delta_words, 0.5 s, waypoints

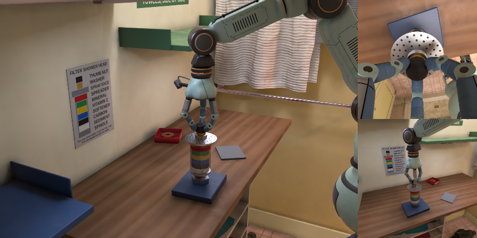R 62 383 1011, 0 100 0, 94 0 33, 26, tips 0 -21 146, 18 11 146, -18 10 146. Base. Camera 599, 0 34 94, 100 1 0

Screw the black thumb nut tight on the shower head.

R right 0 ccw 33 open 17t500491500i508504501m492504500 B500500500
